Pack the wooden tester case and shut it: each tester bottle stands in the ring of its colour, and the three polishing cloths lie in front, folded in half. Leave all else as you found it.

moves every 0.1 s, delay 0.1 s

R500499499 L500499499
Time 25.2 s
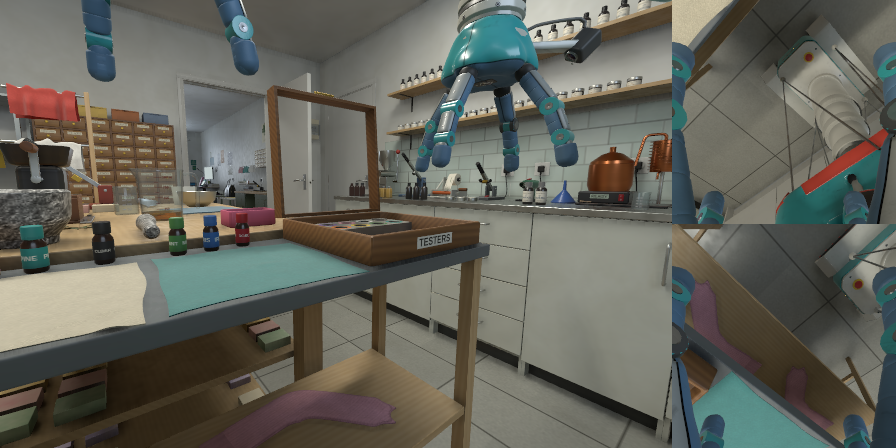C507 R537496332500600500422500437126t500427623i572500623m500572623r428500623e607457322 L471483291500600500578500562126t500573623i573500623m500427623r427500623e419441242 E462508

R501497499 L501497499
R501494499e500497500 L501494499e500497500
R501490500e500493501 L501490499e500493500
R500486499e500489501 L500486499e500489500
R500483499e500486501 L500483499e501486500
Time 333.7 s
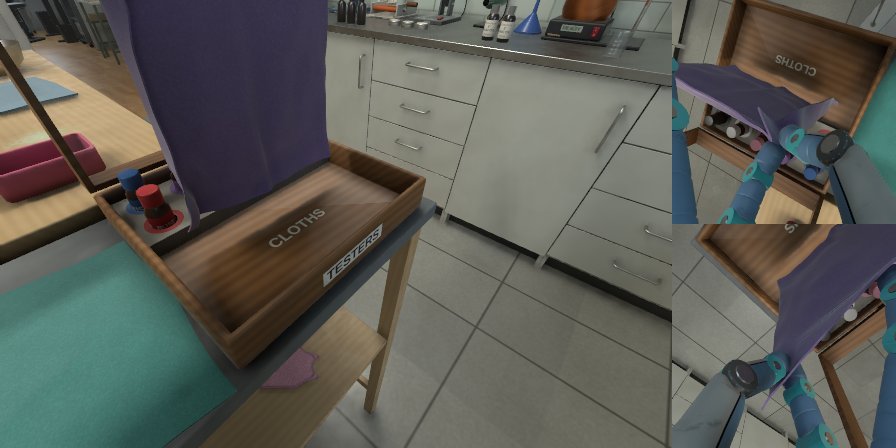C541 R495497347500600500423500564000t500497624i575500622m500504627r425500622e565460332 L463496308545588518537500407000t500505624i585500618m500492624r425500622e391460244 E471541

hold
hold
hold
hold
hold
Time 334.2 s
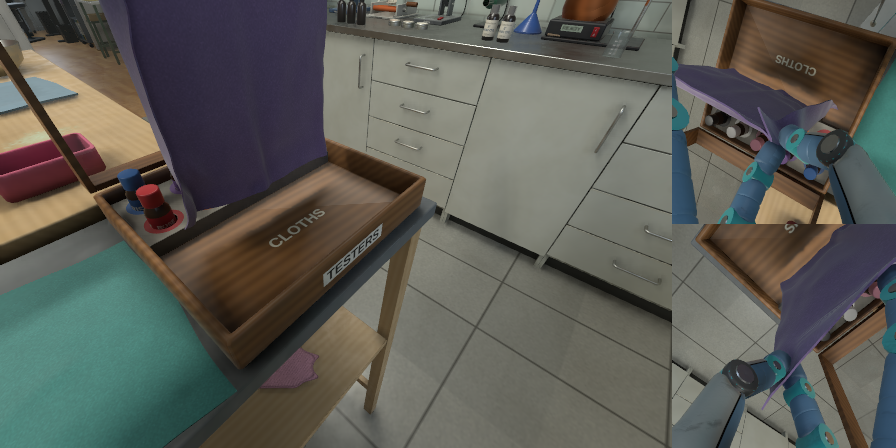C541 R495497347500600500423500564000t500497624i575500622m500504627r425500622e565460332 L463496308545588518537500407000t500505624i585500618m500492624r425500622e391460244 E471541

hold
hold
hold
hold
hold
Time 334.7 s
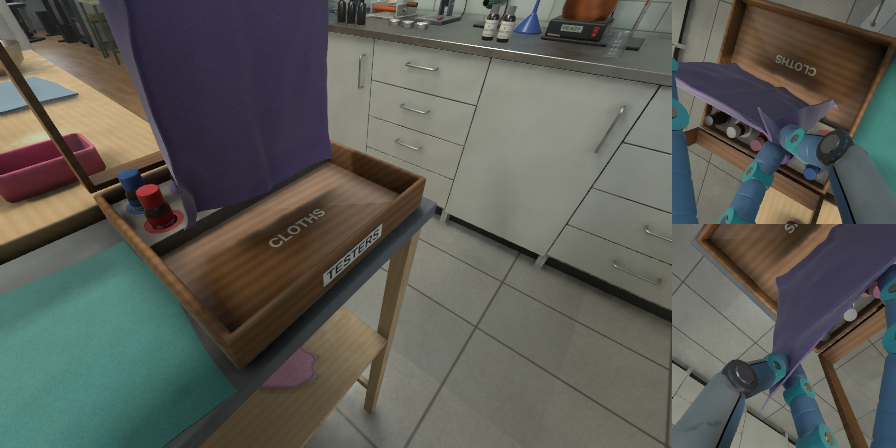C541 R495497347500600500423500564000t500497624i575500622m500504627r425500622e565460332 L463496308545588518537500407000t500505624i585500618m500492624r425500622e391460244 E471541

hold
hold
hold
hold
R500499499 L499499500500502500500
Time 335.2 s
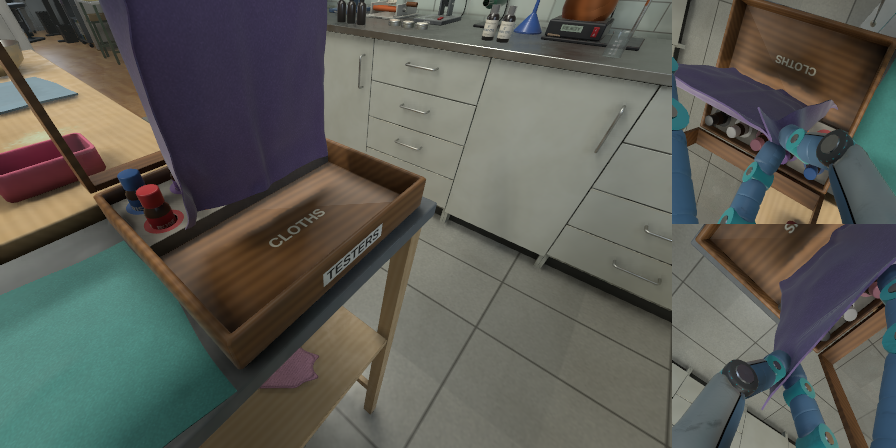C541 R495497347500600500423500564000t500497624i575500622m500504627r425500622e565460332 L463496308545588518537500407000t500505624i585500618m500492624r425500622e391460244 E471541

R499500499 L499500500500504500500
R498501500 L498501500500506501500
R498501500 L498501500500509501500
R498501500 L498502501500511501500
R497502501 L497502501500511501500
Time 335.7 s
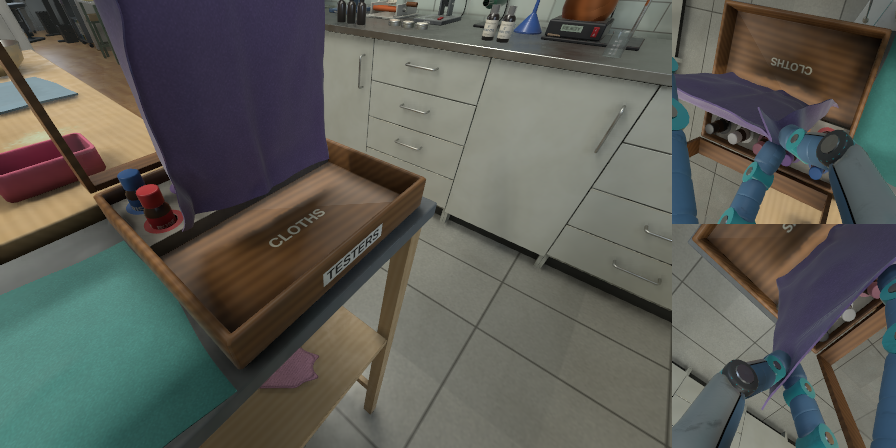C541 R494498348500600500423500564000t500497624i575500622m500504627r425500622e564460332 L462497308546588513526500403000t500505624i585500618m500492624r425500622e392461245 E471541

R497503501 L496502501500511501500
R497502500 L497502500500511502500
R497502500 L498502500500511502500
R497502500 L497501501500511501500
R497502501 L497502501500511501500
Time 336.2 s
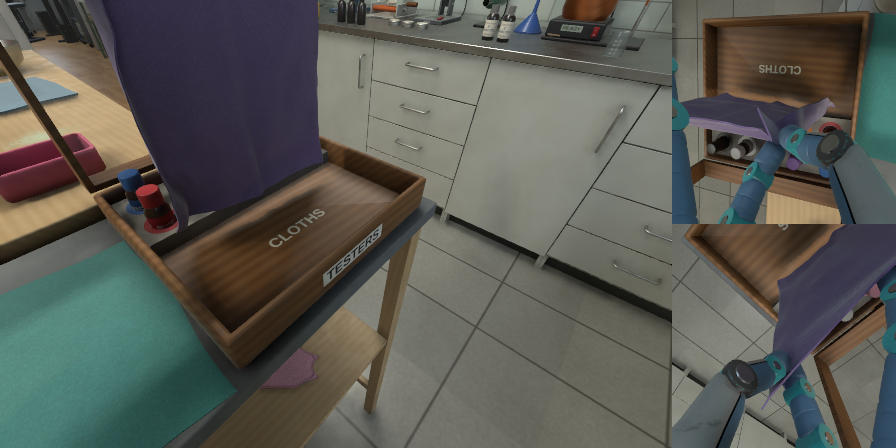C541 R492500348500600500423500564000t500497624i575500622m500504627r425500622e562461332 L460499309545589503505500400000t500505624i585500618m500492624r425500622e394463248 E471541

R497502501 L497502501500511501500
R498502500 L497502501500511501500
R498501500 L498501500500510501500
R498501500 L498501500500507501500
L498500500500505501500
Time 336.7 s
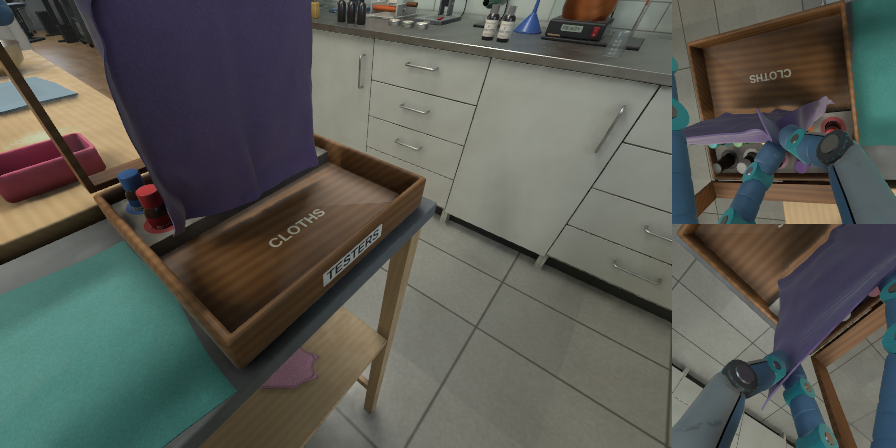C541 R491501349500600500423500564000t500497624i575500622m500504627r425500622e560462332 L458501310544590494486500401000t500505624i585500618m500492624r425500622e398465251 E471541

hold
hold
hold
hold
hold
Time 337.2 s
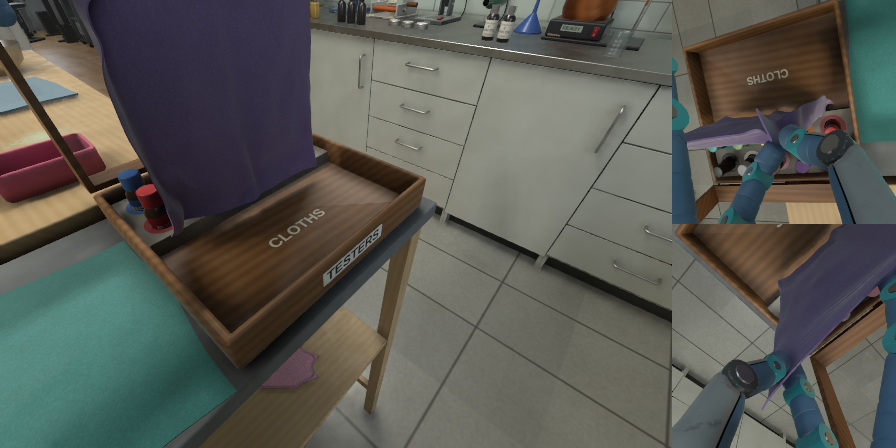C541 R490502349500600500423500564000t500497624i575500622m500504627r425500622e560462332 L458501310543590493483500402000t500505624i585500618m500492624r425500622e399465251 E471541

hold
hold
hold
hold
hold
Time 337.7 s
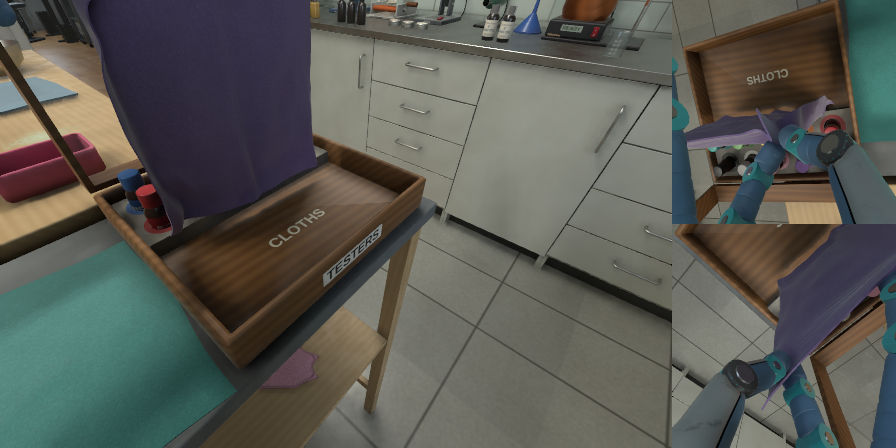C541 R490502349500600500423500564000t500497624i575500622m500504627r425500622e560462332 L458501310543590493483500402000t500505624i585500618m500492624r425500622e399465251 E471541

hold
R500501499 L501501499
R500504499 L501504499
R500508499 L501508499
R501511499 L501511499
R503512498 L503513498
